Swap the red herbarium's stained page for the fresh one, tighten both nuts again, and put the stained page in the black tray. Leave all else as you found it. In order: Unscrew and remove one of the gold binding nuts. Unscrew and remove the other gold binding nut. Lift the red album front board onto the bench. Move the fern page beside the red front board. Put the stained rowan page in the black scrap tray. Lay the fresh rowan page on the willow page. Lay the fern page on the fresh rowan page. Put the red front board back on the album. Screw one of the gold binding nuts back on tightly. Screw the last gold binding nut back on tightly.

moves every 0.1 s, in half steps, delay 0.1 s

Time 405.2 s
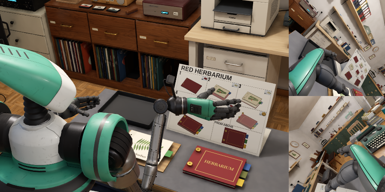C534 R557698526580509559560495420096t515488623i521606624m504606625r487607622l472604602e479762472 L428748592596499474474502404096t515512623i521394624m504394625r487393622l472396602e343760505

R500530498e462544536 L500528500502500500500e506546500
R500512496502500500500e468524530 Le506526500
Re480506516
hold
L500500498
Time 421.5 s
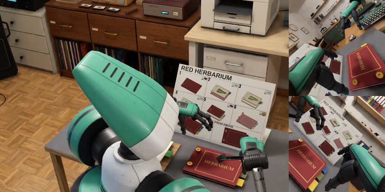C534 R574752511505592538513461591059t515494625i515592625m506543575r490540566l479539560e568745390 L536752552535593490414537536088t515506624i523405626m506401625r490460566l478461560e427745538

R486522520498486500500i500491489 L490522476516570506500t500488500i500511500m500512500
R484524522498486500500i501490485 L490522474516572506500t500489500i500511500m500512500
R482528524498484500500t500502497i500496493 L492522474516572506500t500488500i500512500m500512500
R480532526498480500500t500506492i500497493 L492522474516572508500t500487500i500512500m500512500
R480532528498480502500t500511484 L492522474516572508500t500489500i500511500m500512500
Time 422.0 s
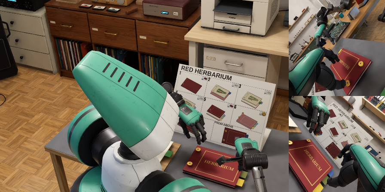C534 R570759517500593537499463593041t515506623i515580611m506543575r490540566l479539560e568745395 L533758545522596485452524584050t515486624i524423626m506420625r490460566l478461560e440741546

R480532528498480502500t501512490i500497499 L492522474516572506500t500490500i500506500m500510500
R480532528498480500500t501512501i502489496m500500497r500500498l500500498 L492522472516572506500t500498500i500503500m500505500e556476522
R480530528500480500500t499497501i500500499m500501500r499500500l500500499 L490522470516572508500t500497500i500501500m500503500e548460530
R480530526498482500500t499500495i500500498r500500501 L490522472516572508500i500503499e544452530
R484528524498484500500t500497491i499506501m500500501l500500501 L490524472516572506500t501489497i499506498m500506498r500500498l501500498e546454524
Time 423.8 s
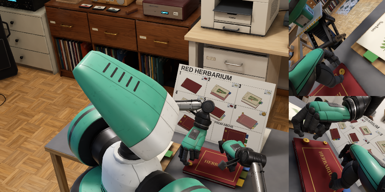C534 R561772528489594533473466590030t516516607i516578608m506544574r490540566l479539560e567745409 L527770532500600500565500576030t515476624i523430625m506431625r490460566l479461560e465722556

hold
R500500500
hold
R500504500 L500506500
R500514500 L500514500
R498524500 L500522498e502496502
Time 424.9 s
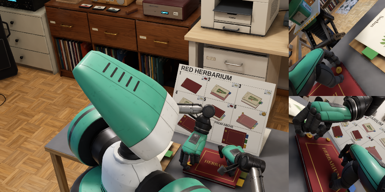C534 R561779528489594533473465590030t516516607i516578608m506544574r490540566l479539560e565746409 L528776532500600500565500576031t515476624i523430625m506431625r490460566l479461560e466722556

hold
Li501500500m500499500
hold
Lm501499500
hold
L500500502500498500500t500494500i500505500m500505500
L502498502500494500500t500488500i500511500m500511500
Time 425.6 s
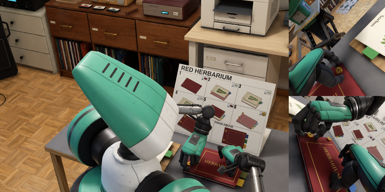C534 R561779528489594531472467590029t516516607i516578608m506544574r490540566l479539560e566746409 L528776532500600500565500576031t515476624i524430625m507430625r490460566l479461560e465722556

L502498502500490500500t500491500i500509500m500509500
L502498502498490500500t501490497i499504499m500504498r500500499l500500499
L500500502498490500500t502481492i498505497m499505496r500500497l500500497
L500500502500490500500t503473488i498509495m499509494
L500498500500490500500t503476490i498510496r500500497l501499497
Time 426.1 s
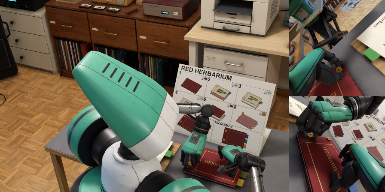C534 R561779528489594531472467590029t516516607i516578608m506544574r490540566l479539560e566746409 L528776533500600500558500581014t515467624i523438624m506438624r490460564l479461558e464722556

L500498498500490500500t503476491i498512497m500511496r500500497l501499498
L500498498500468500500i498512497r500500497l501499498
L500498498500430500500i498512496r500500497l500500498
Rt499499500 L500498500500400500500t503475490r500500497l500500498
L498498500498388500500e402480508
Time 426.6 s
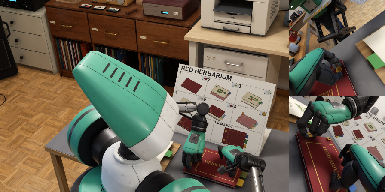C534 R561779528489594531472467590030t516516607i516578608m506544574r490540566l479539560e566746409 L528776532500600501526499596013t515467624i524439625m506439624r491460560l479460554e454722557

L500498500498386498500r500499497l500499498
L500498500498386498500
L500498500500388498500
L500498500500394498500r499499499l500499499
L500498500500400498500
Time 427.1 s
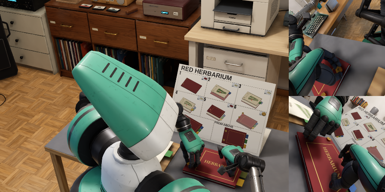C534 R561779528489594531472467590030t516516607i516578608m506544574r490540566l479539560e566746409 L528776533499600501433499575013t515467624i523439625m506439624r491459557l479459552e430714557

L500498498498408498500
L500498498498414500500r500498499
L500498498500416500500
L502500496500412500500
L502500498502408500500
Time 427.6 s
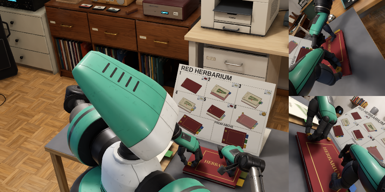C534 R561779528489594531472467590030t516516607i516578608m506544574r490540566l479539560e566746409 L527776532499600500400499504013t514467624i523439625m506438625r490457556l478458551e424710555

L502498498502400500500
L504498500502392500500
L504498500502386500500
L504498500502392500500e592588486
L502498500502430500500
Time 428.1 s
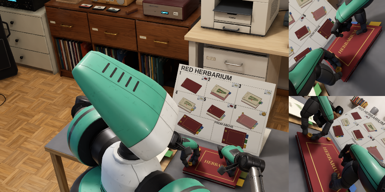C534 R561779528489594531472467590030t516516607i516578608m506544574r490540566l479539560e566746409 L528776532500600499436500423013t514466623i523439625m506438625r490457556l478458551e438728553

L502498500502470502500
Rt500500501
L502498502
R500510500502500502500 Lt503482493i499509497m499509496
L502498502500504500500t501494498i500503499m500503499
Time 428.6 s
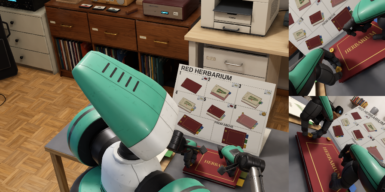C534 R561779528489594531472467590029t516516607i516578608m506544574r490540566l479539560e566746409 L528776532500600500454500411013t514467624i523439625m506438625r490457556l478458551e442731553

L502498502500516500500t500501500i500499500m500499500
Rt500499500 L502498502500552500500t500501500i500498500
L500500500500592500500t500501500i500498500m500498500
L498500500500612500500t500501500i500497500m500498500
L496500500498616500500t499505500i500494500m500494500r500501501l500501501
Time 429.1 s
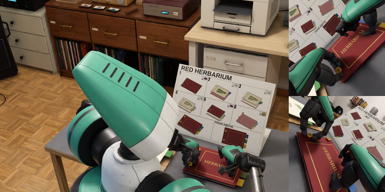C534 R561779528489594532473467590030t516516607i516578608m506544574r490540566l479539560e566746409 L528776532499600500420500440018t515470624i524437625m506436625r490457556l478458551e429719555

L500500502498604498500t500506500i500496500m500494500r500501502l500500503
L502498504498592498500i500497500m500495500r500502506l500502505
L502498504498586498500m500499500r500501504l500501503
Rt500500499 L502500506498584498500r500501506l501502505e508490506
L500500506500582498500i500499501r500501505
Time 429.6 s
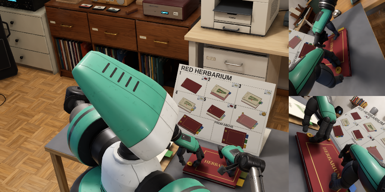C534 R561779528489594532473467590030t516516607i516578608m506544574r490540566l479539560e566746409 L528775532499600501402499522030t515475624i524432625m506430625r490459561l478460555e425710556

L502500504500588498500l501501503
L502500500498600500500
L502500500498610500500r500500501l500500501
L502500500498616502500
L502500500500618502500e604534506
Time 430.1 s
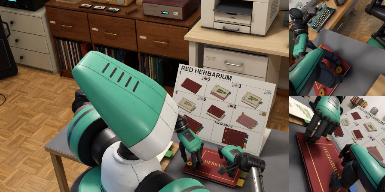C534 R561779528489594531473467590029t516516607i516578608m506544574r490540566l479539560e566746409 L528775532501600500453500588030t515476624i524431626m506430625r490460566l479461559e439718558

L502500500500618502500
L502502502502618502500e608508498
L500502502502618502500
Rt501500500 L500500502502602502500
L500500500502558504500
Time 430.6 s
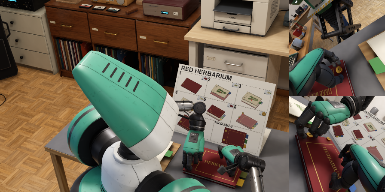C534 R561779528489594531473467590029t516516607i516578608m506544574r490540566l479539560e566746409 L528775532502600499551500586030t515476624i524431626m506430625r490460566l479461560e463721556

L500500502502520504500
hold
Rt500499500
hold
hold
L502502502
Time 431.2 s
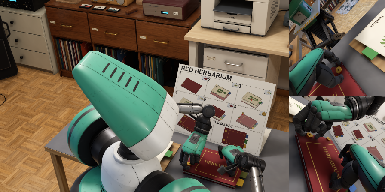C534 R561779528489594531473467590030t516516607i516578608m506544574r490540566l479539560e566746409 L528775532500600500565500576030t515476624i524431626m506430625r490460566l479461560e466721556

hold
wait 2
L500500500500496500500t500497501i500506500m500504501
L500500498500492500500t500491501m500509501
L500500498500490500500t500491500i500506499m500507500
L500500500500490500500t500494500i500506500m500506500
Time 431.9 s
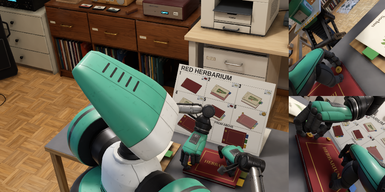C534 R561779528489594532473467590030t516516607i516578608m506544574r490540566l479539560e566746409 L528776532500600500562500579020t515471625i524436626m506436626r490460566l479461560e465721556

L500500500500490500500t501498499i500502500m500501499
L500500500500484500500t501490497i499504499m500504498r500500499l500500499
L500500500500450500500t502482494i498507497m500507496r500500497l501500497
L500500500500412500500t502479493i498509497m500508497e428490512
L498500500498390498500r500500497l501499497
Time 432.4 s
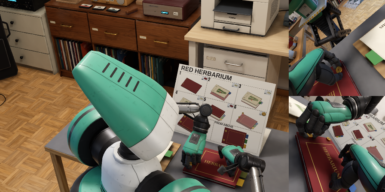C534 R561779528489594531473467590030t516516607i516578608m506544574r490540566l479539560e566746409 L528776532500600501539500592014t514468624i524439625m506439625r490460564l479461558e457721557

L498500500498384498500t503480493m499508497r500500497l501500497
L500500500498384498500r500500497l500500498
L500500500498386498500r500500497l500500498
L500500498498390498500
L500500498500396500500i499509497r500499497l500499498
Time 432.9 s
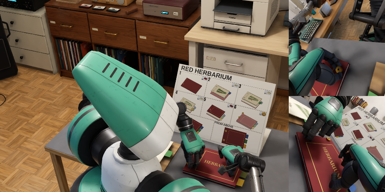C534 R561779528489594532473467590030t516516607i516578608m506544574r490540566l479539560e566746409 L528776532500600500443500582013t514468624i523439625m506439625r490460560l479461554e433714558

L500500498500404500500
L500500498500412498500
L500500496500416498500r499499499l500499499
L500500496500418500500
Rt500501500 L500500496500416500500
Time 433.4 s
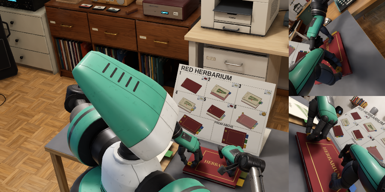C534 R561779528489594532473467590030t516516607i516578608m506544574r490540566l479539560e566746409 L528776532499600500401499515013t513467624i524440625m506439625r490459557l478459552e424709556

Rt500501500 L502500496500412500500t505481494m500509496r500499499l500499499
Rt499500500 L502500498500400500500
Rt499500500 L502500498500390500500e562570500
L502500498502384500500
L504500498502398500500
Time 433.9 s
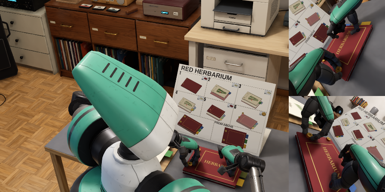C534 R561779528489594531473467590030t516516607i516578608m506544574r490540566l479539560e566746409 L527776532500600499425499434013t514467624i524439625m506439625r490458556l478458551e435722555

Rt501500500 L504500498502438500500
hold
L502500500502496502500
Li498510496r500499499
hold
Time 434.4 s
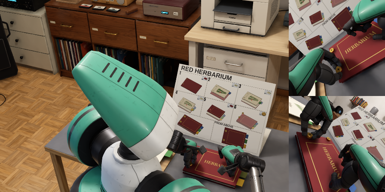C534 R561779528489594531473467590030t516516607i516578608m506544574r490540566l479539560e566746409 L528776532500600500454500411013t514467624i524439625m506439625r490458556l478458551e442729553

L502500500500502500500t503488496i498507498m500506498
L502500500500506500500t501497500i500501500m500501500r500501500
L502500500500520500500t500501500i500499500m500499500
L502500500500560500500t500501500i500499500m500499500
L500500500500598500500t500501500i500498500m500498500
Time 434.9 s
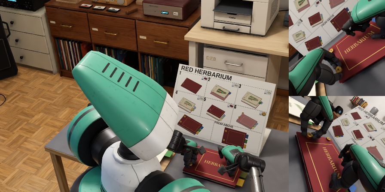C534 R561779528489594531473467590030t516516607i516578608m506544574r490540566l479539560e566746409 L528776532500600500445500416016t514469625i524438625m506437625r490458556l478458551e437725554

L498500500500616500500t500502500i500497500m500498500
L498500500498614500500t500507499i500493500m500493499r500501502l500501501
L500500502498602500500m500493499r500501506l501503503
L500498504498590498500t501506500r500501505l500501504
Rt500499500 L500498506500584498500t501502500m500499500l500501503
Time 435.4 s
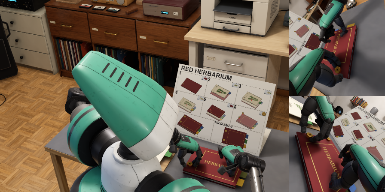C534 R561779528489594531473467590029t516516607i516578608m506544574r490540566l479539560e566746409 L528776532499600500400499495030t514475624i524431625m506430625r490459559l478460553e424710556

L502500506500582498500t500500501m500501501r500500502l500499504
L502500504498584498500t500499500r500500502l501501504
L502500502498590500500r500500502l501501504e540516512
L502500502498602500500r500500502
L504500502500612500500r500500502
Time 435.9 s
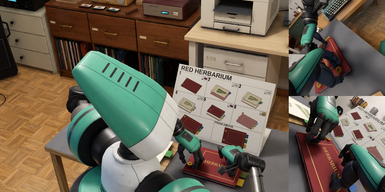C534 R561779528489594532473467590030t516516607i516578608m506544574r490540566l479539560e566746409 L527776532500600501425499566031t515476624i524431625m506430626r490459563l479461559e432713558

L502500500500616500500r500500502
L502500500500618502500r500500502
L500500500500618504500
L500500500500618504500e608514494
L500500500502618502500
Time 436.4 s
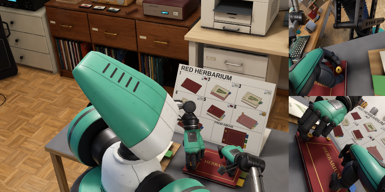C534 R561779528489594532473467590030t516516607i516578608m506544574r490540566l479539560e566746409 L528776532501600500517500599030t515476624i524431625m506430626r490460566l479461559e456721558

Rt501500500 L502500502502594502500
L502500502502550504500
hold
hold
Rt500500501
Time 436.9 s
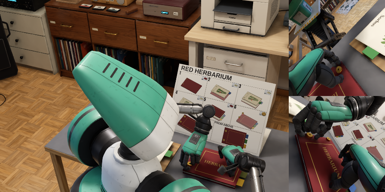C534 R561779528489594531473467590030t516516607i516578608m506544574r490540566l479539560e566746409 L528775532500600500565500576030t515476624i524431625m506430626r490459566l479461559e466721556

L500502500500498500500t500495500i500505500m501506500
L498502500500494500500t500490500i500510500m501511500
Rt500499500 L498500502500492500500t500496500i499502500m500502499
L498500502500490500500t501489497i499506498m499505497r500500497l500500498
L500500500500490500500t502483494i498507497m499507496
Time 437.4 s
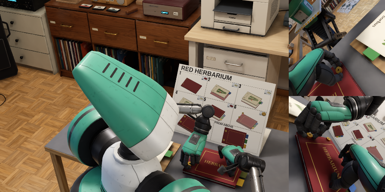C534 R561779528489594532473467590030t516516607i516578608m506544574r490540566l479539560e566746409 L528776532500600500561500579019t515470624i524436625m506436625r490459566l479461559e465721556

L500500500500490500500t502482494r500500497l501500497
L500500500500468500500i499507498m500507498r500500497
L500500498500428500500l501499497
Rt499500500 L498500498500398500500t502483494r500500497e416488510
L498498500498386498500r500500497l500500498
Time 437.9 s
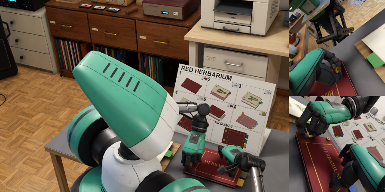C534 R561779528489594532473467590030t516516607i516578608m506544574r490540566l479539560e566746409 L528776532500600501529500596014t515468624i523439624m506439624r490460561l479460555e455721558

L500498500498384498500l500500498
L500500500498384498500m500507497r499499497l500500498
L500500500500388500500
L500498500500394498500
Rt501500500 L500500500500400498500t502484495r500499499l500499499
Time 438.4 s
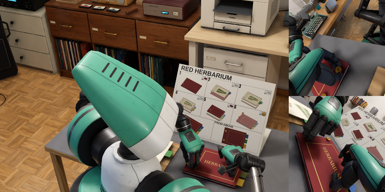C534 R561779528489594532473467590030t515516607i516578608m506544574r490540566l479539560e565746409 L527776532499600501435499576014t515467623i524439624m506438624r490459557l479460552e431713557

L500500498500408498500
L500500498498414500500
L500500498498418500500t503484495r500499499l500499499
L500500498500418500500
R500510498 L500500498502416500500
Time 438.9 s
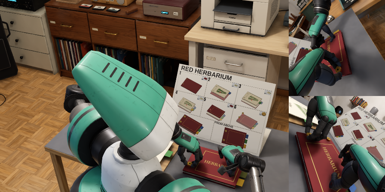C534 R561779528489594531473467590030t516516607i516578608m506544574r490540566l479539560e566746409 L527776532499600499400499508014t514467623i524439624m506438624r490458556l478459551e424709556

L500500498502406500500
L502500498502394500500
L502500500502386500500i498508498m499510496e574580498
L502500500502384500500
L502498500502416500500
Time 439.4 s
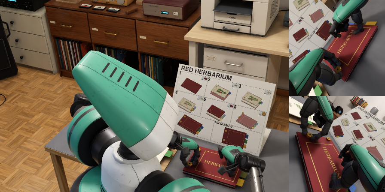C534 R561779528489594531472467590029t516516607i516578608m506544574r490540566l479539560e565746409 L527776532500600499431500427014t515466623i523438625m506438624r490458556l478458551e437725554

L500498500502460502500
hold
hold
L500500500500504500500t501486495i499508497m500507497
L500500500500514500500t500494498i500504499m500503499
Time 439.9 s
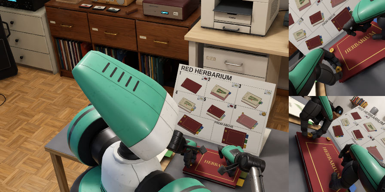C534 R561779528489594531473467590029t516516607i516578608m506544574r490540566l479539560e566746409 L528776532500600500454500411014t516467624i523438625m505438624r490458556l478458551e441729553

Rt500499500 L500500500500552500500t500501500i500499500m500499500
L500500500500592502500
L498500500500614500500t500501500i500498500m500498500
L498500500498616500500t500502500i500498500m500498500
L500498500498604498500t500504500i500496500m500496500
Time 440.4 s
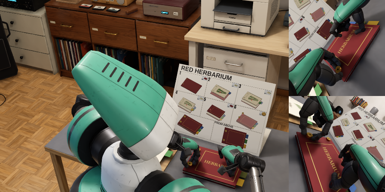C534 R561779528489594531472467590030t516516607i516578608m506544574r490540566l479539560e565746409 L527776532499600501410499457018t516469624i523435625m505436625r490458556l478458551e426714555

L500498502498592498500t500506500i500495500m501495500r500500503l500502504
L502498504498586498500t499505500m501495500r500501504l500501503
L502498504498584498500i500498500m501498500r500502507l501502506
L502500504500582498500r500501504
L502500504500588498500r500500504l500500503
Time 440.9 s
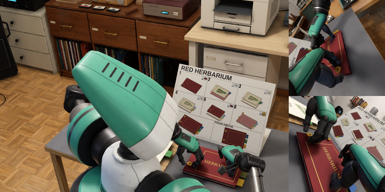C534 R561779528489594531473467590030t516516607i516578608m506544574r490540566l479539560e565746409 L527776532499600501407499536030t515475624i523430625m506430625r490459562l478460556e425710556

L504500502498600500500t500501501m500500501r500500502l500500502e556526514
Rt501499500 L504500500498610500500r500501503
L504498500498616500500r500500502
L502500500500618500500r500500502l501500501
L502500500500618502500
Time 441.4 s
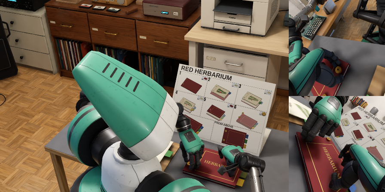C534 R561779528489594531473467590030t516516607i516578608m506544574r490540566l479539560e566746409 L528776532501600500472500596031t515476625i523430625m506430626r490460566l478461559e444718558

L502500500502618502500
L502500500502618502500e602510490
L500500502502600502500
L500500502502558504500
L500500502
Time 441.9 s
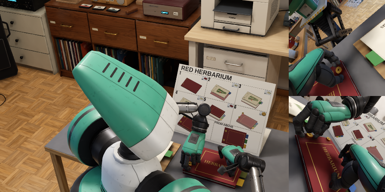C534 R561779528489594532473467590030t516516607i516578608m506544574r490540566l479539560e566746409 L528776532501600499562500579031t515476625i523430625m506430626r490459566l479461559e465722556

L500500502502504502500
hold
L502500500
hold
Lt500497500i500501500m500502500
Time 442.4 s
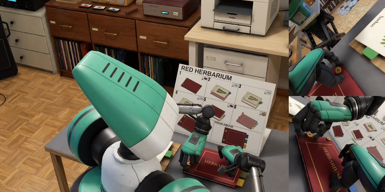C534 R561779528489594532472467590030t516516607i516578608m506544574r490540566l479539560e566746409 L528776532500600500565500576031t515476625i523430625m506430626r490459566l479461559e466722556

L500500500500496500500t500494500i500507500m500506500
L500500498500492500500t500494500i500510500
L502500498500490500500t500494500i500505500m500506500
L502500500500490500500t500497500i500505500m500506500
L500500500500490500500t500493498i500502499m500503499r500500499
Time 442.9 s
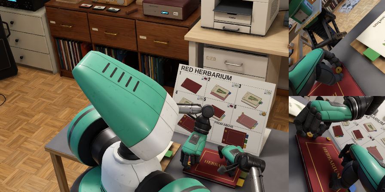C534 R561779528489594532472467590030t516516607i516578608m506544574r490540566l479539560e566746409 L528775532500600500561500579018t515470625i524438625m506437626r490459566l479461559e465722556

L500500500500488500500t501487496i499506498m500505497r500500497l500500498
L500502500500458500500t502480493i498508497m499507496
L500500500500418500500r500500497l500500497
L498500500500392500500t502480493i499510497m499508497r500500497e408486512
L498500498498384498500m500508497l501499498
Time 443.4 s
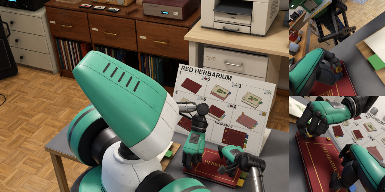C534 R561779528489594531473467590030t516516607i516578608m506544574r490540566l479539560e566746409 L528776532500600501524499597014t515468624i523439625m506439624r490459563l479461557e453721558

L498500498498384498500r500500497l501499498
Rt500499501 L498498498498384498500i498509497r500500497l500499498
L498498498498390498500
L500500498498396498500t505481494r500499497l500500498
Rt500499500 L500500498500402500500
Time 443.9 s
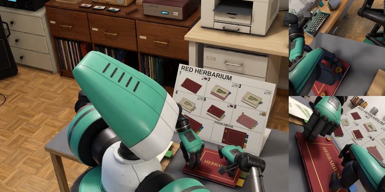C534 R561779528489594532473467590030t516516607i516578608m506544574r490540566l479539560e566746409 L528776532500600500431500573013t513468624i524440625m506439625r491459559l479459554e430713557

L498500498500408500500l500499498
L498500496500412500500i498510497r499499498
L498500494498414498500
L500500494500414498500
L500500496500410500500
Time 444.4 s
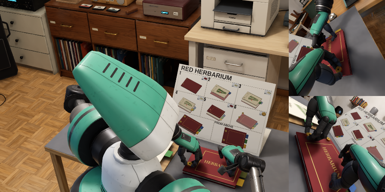C534 R561779528489594532473467590030t516516607i516578608m506544574r490540566l479539560e566746409 L527776532500600500400500501013t514467624i524439625m506439625r490458556l478458551e424710555

L502500496500398500500
L504500498500388500500
L504500498502384500500e588590492
L504500498502398500500
L504498498502438502500
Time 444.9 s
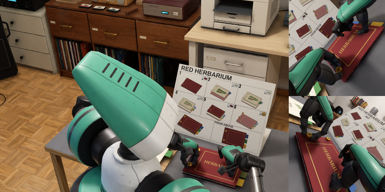C534 R561779528489594532472467590030t516516607i516578608m506544574r490540566l479539560e565746409 L527776532501600499439500421013t514468624i524439625m506439625r490458556l478458551e439727554

L502500500502476502500
L502500500
Lt505481494i498511496r500499500l500500499
L502500500500502500500t503487496i498507497m500505498
L502500500500506500500t501497499i500502499m500501499r500500499l500500501
